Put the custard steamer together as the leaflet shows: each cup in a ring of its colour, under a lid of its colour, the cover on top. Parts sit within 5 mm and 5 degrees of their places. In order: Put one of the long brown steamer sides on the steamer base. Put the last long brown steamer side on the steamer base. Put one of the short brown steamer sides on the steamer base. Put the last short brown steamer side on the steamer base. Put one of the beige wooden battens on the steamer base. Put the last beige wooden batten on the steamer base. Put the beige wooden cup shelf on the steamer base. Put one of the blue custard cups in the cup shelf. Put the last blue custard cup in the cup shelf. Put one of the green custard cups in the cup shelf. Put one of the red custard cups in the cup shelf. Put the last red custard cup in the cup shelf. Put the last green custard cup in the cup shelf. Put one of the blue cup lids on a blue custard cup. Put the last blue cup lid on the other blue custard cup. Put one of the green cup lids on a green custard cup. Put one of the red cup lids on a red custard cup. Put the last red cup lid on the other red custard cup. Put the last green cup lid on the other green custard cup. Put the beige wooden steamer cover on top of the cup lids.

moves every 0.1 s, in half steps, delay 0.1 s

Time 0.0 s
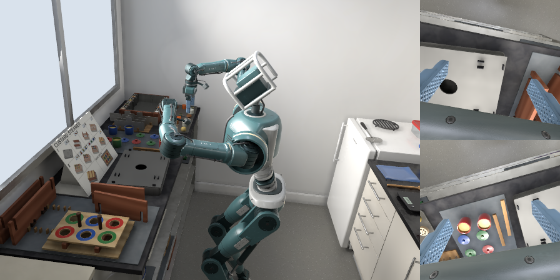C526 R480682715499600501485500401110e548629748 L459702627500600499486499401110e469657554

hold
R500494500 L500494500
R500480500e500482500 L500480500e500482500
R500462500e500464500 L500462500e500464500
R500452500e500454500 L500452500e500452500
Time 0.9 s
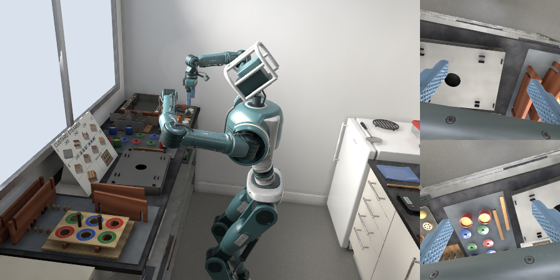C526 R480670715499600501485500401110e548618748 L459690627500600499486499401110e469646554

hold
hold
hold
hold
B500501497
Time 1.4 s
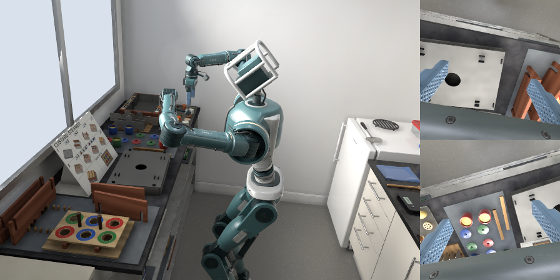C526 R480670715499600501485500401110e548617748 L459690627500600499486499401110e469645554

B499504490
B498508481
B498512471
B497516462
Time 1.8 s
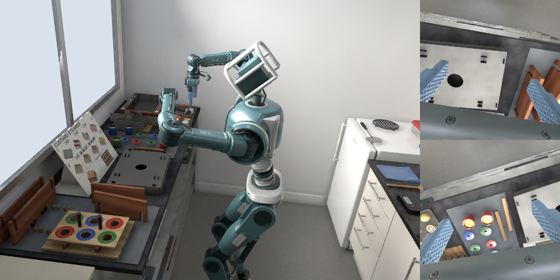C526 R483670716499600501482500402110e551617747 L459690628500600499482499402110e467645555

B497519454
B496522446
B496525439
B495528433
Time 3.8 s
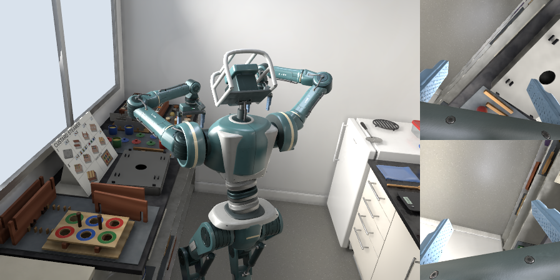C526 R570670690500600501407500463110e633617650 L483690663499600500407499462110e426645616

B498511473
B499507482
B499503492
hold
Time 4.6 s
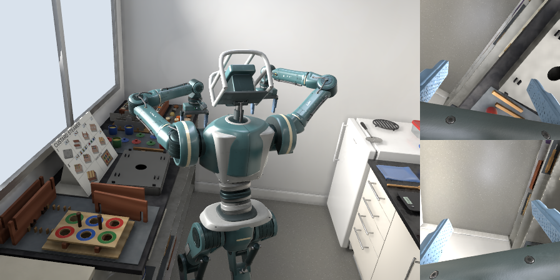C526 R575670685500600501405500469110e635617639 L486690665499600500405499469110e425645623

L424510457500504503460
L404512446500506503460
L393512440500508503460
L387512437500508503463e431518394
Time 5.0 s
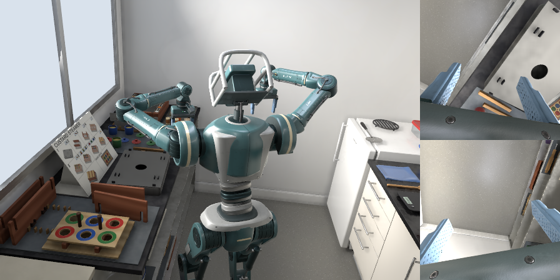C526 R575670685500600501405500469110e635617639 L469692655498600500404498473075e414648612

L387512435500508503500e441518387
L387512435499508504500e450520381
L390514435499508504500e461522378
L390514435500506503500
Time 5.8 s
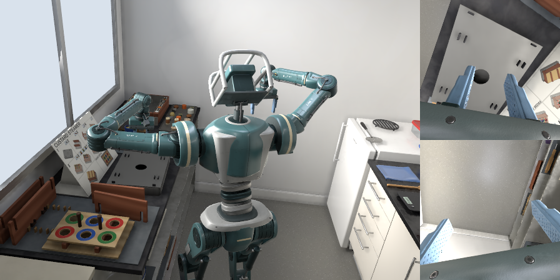C526 R575670685500600501405500469110e635617639 L423698627495600500401495484042e398658562

L390514432500508506500
L391514430500508506500
L391514430500508503500
L393514429500510503500e530516431
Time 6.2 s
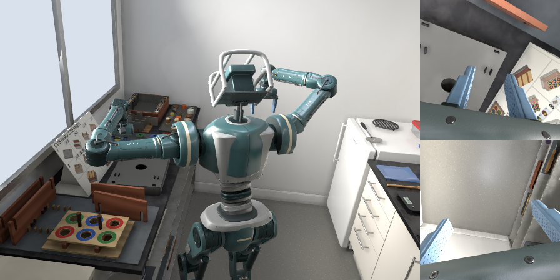C526 R575670685500600501405500469110e635617639 L401700612492600500401492489042e402662541

L391514427499510504500e528518444
L393514426500510506500
L394514427500508506500
L396516426499508504500
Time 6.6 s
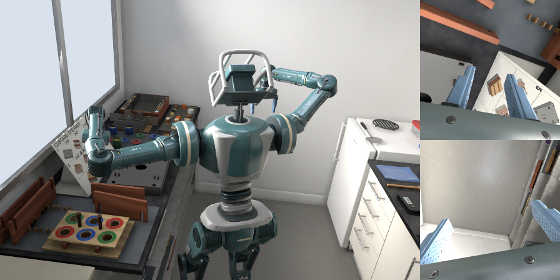C526 R575670685500600501405500469110e635617639 L379704596490600501401490496042e408665528

L396514426499510504500
L394514425500510506500
L396516423500508506500e504502493
L396516423499508504500e497502506
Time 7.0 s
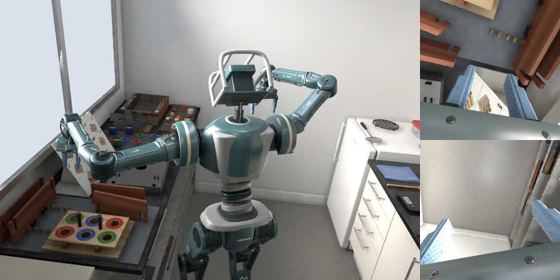C526 R575670685500600501405500469110e635617639 L354707577488599501401488503042e411665522

L397514425499510504500e490500516
L401516429499510507500e489498520
L417526439499508507500
L434534456499506504500
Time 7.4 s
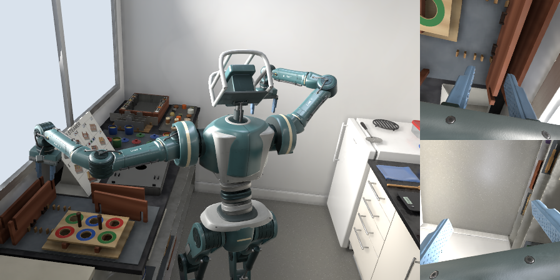C526 R575670685500600501405500469110e635617639 L337710563486599501401486509042e409665525

L458542477
L479542496
L493528504
hold
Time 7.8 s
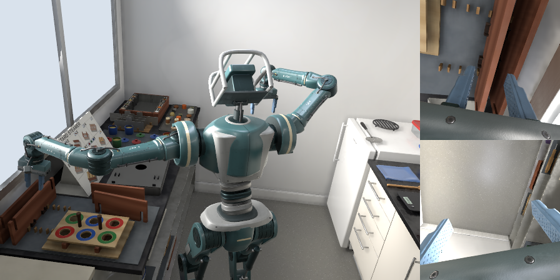C526 R575670685500600501405500469110e635617639 L330719558485599501402485511042e407665529

hold
L501500501
L500504500
L497520503
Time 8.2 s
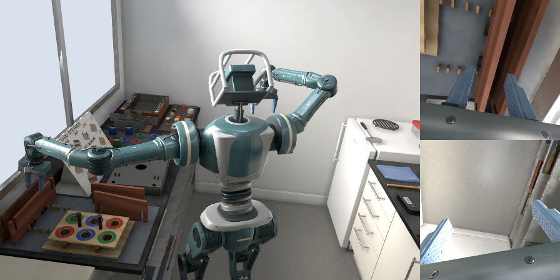C526 R575670685500600501405500469110e635617639 L329719558485599501402485511042e407665529

L494538506
L491558506
L490568504
L492558503
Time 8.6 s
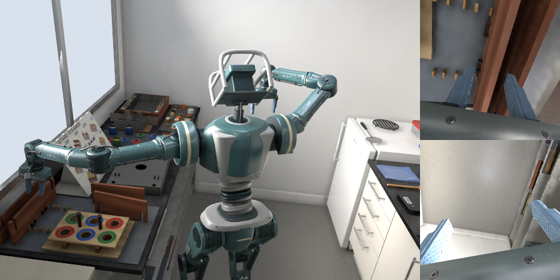C526 R575670685500600501405500469110e635617639 L328728559485599501402485511042e406665531

L494540500
L497522500
L500510500500502500460
L500502500500502500460
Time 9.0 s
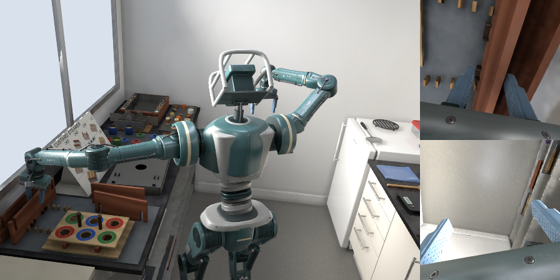C526 R575670685500600501405500469110e635617639 L327736559485599501402485511042e404665534

L503502500500500500461
L504500499499500499500
L507500499500500497500
hold
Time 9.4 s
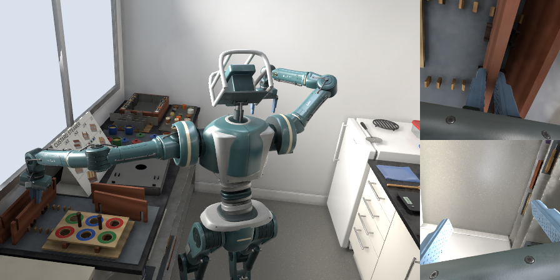C526 R575670685500600501405500469110e635617639 L328736559486599500402486512012e404665534

hold
L500500500500500500500
hold
L500496500
L501484499
L501466499
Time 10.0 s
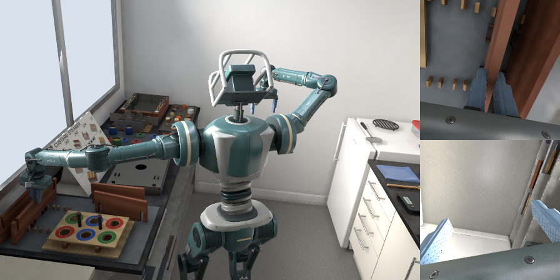C526 R575670685500600501405500469110e635617639 L328736559486599500402486512012e405665534

L503444500
L501424501499500499500
L500404500e503500497
L500394500
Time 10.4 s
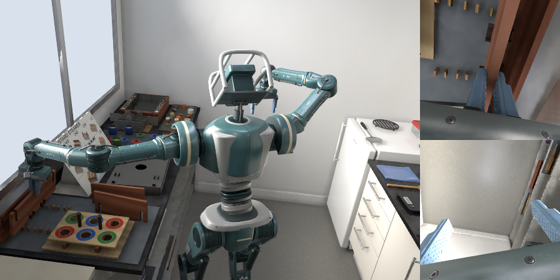C526 R575670685500600501405500469110e635617639 L329723559487599500402487512012e405664532

L500388500
L501388501
L508390506499504501500
L521398516499512501500
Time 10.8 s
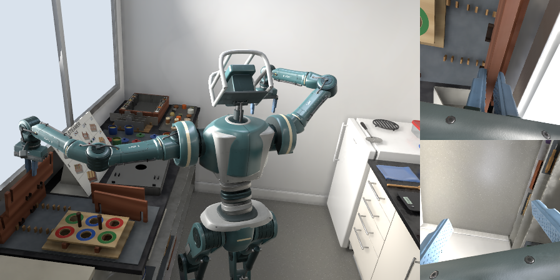C526 R575670685500600501405500469110e635617639 L329700559487599500401487511012e405663534

L542422528497526500500
L565450543496538499500
L582478554493550499500e514510469
Re501504501 L593496563493556499500e514512469
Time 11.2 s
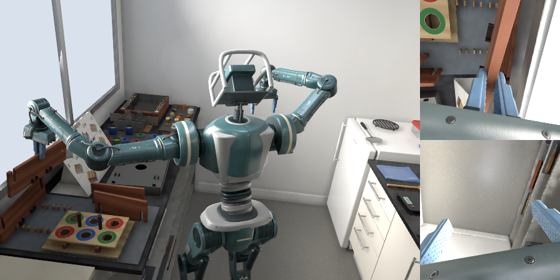C526 R575670685500600501405501469110e635617639 L341685568487599500408488537012e406663532

L599504565493560496500
L599506565493560496500
L596508565493560496500
L594506570493562496500
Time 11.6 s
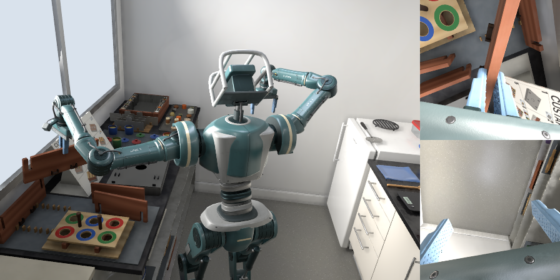C526 R575670685500600501405500469110e635617639 L358686579488599499427492568012e407664528

L593508568494562497500
L592508570494560497500
L590510568496560496500
L589510570494562494500
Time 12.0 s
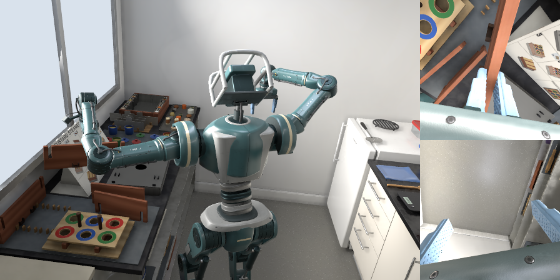C526 R575670685500600501405500469110e635617639 L377687594490599500463497593012e407663529

L586510567496562496500
L585510568494560497500
L582512568494560497500
L579512568496560496500
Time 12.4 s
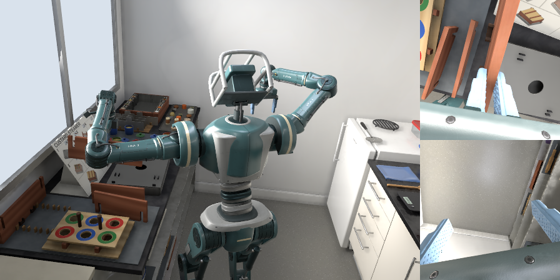C526 R575670685500600501405500469110e635617639 L396689610492600499511502599012e402661540

L578512567497560497500
L578512567497558497500
L576514568497558497500e488490576
L573514568497560497500e491488576
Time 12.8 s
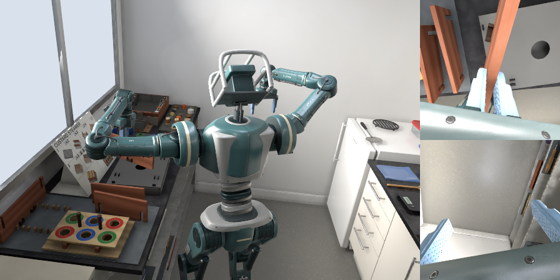C526 R575670685500600501405500469110e635617639 L410692622494600499547503588012e399661550

L572514567497560497500e494488579
L569516567497560497500
L568516568499560496500
L568516568500558497500
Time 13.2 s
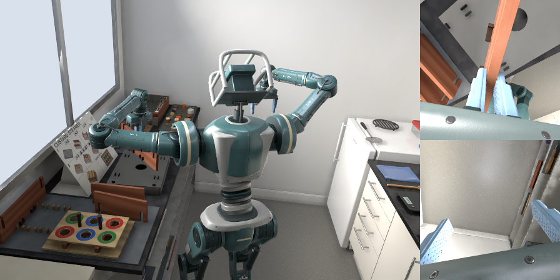C526 R575670685500600501405500469110e635617639 L424695636496600499581504559012e398658568

L566516567500558497500
L563518567499558499500
L559518565500556497500
L552516558500550497500e524500569
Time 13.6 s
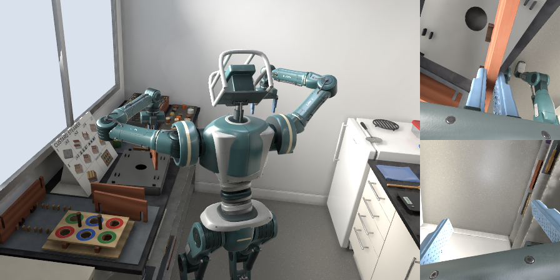C526 R575670685500600501405500469110e635617639 L438699651498600499598502521012e400659586

L539512545500540497500e521496552
L530508533501528499500
L514504517500514500500
L506500506
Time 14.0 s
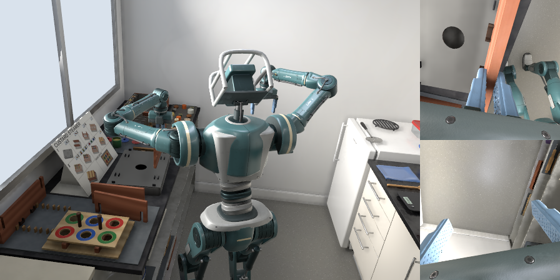C526 R575670685500600501405500469110e635617639 L446702660499600499600501494012e404659598

hold
hold
hold
B499499504
B497499508
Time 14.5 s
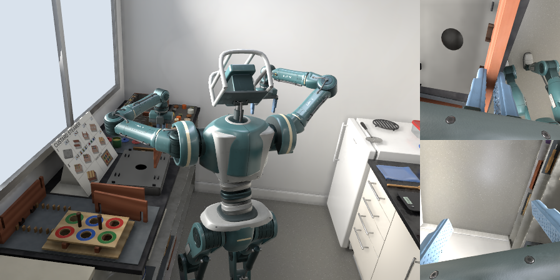C526 R575670685500600501405500469110e635617639 L446702660499600499600501494012e405659599

B497499508
hold
hold
hold
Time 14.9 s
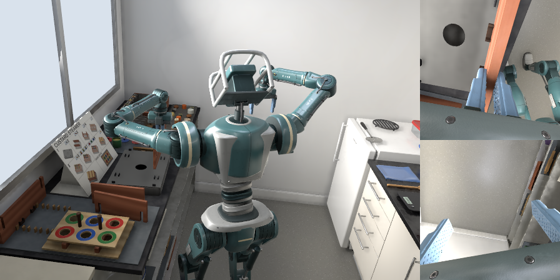C526 R573670685500600501405500468110e634617640 L445702657499600499600501496012e405659596

hold
hold
L500516500
L497534500
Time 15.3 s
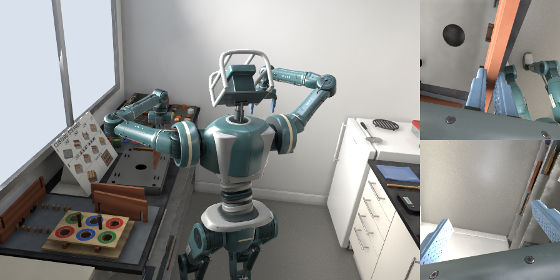C526 R573670685500600501405500468110e634617640 L445702658499600499600501496012e405659596

L499554499
L499560499
L500554500
L500538500
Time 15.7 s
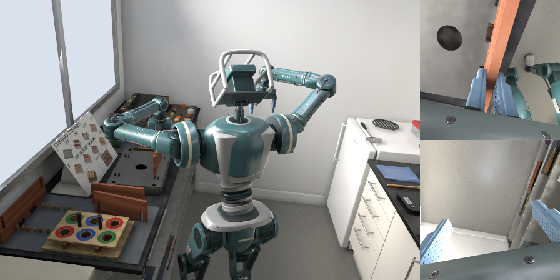C526 R573670685500600501405500468110e634617640 L445715657499600499600501495012e405664595

L500518500
hold
hold
L500508497
L500518497
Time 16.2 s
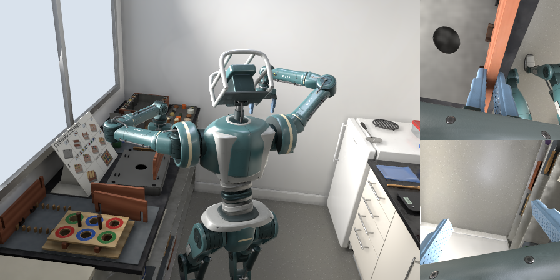C526 R573670685500600501405500468110e634617640 L445717657499600499600501495012e405665595

L500522497
L499520499
L500518500
L500518500
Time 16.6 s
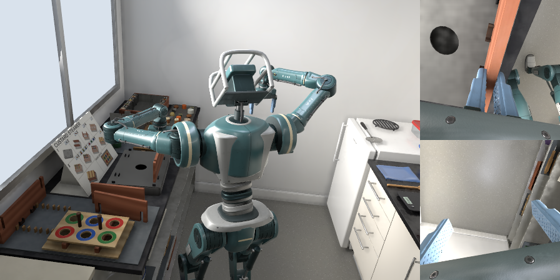C526 R573670685500600501405500468110e634617640 L444721657499600499600501495012e404667594

L500518500
L500516500
L500510500503500500500
hold
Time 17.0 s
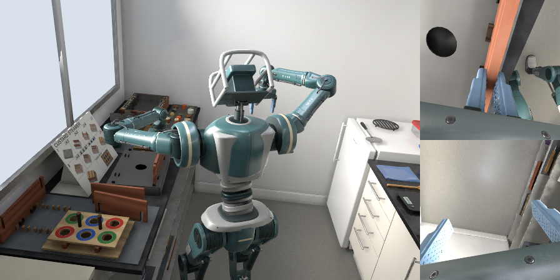C526 R573670685500600501405500468110e634617640 L444725657499600499600501495012e405668594

hold
L500504500501502499523
L500500500
L500476500
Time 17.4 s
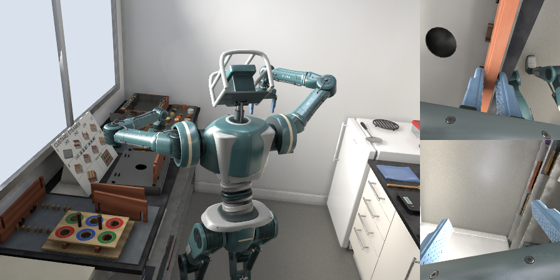C526 R573670685500600501405500468110e634617640 L444725657500600499600500495022e405669594

L499450499501500501516
L492434491e494466491
L479434479
L452452455
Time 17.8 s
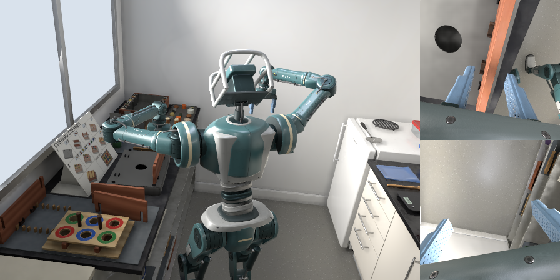C526 R573670685500600501405500468110e634617640 L442713655499600500600501495043e403663592

L428476433
L411490419499502499500
L406492413
L406492411
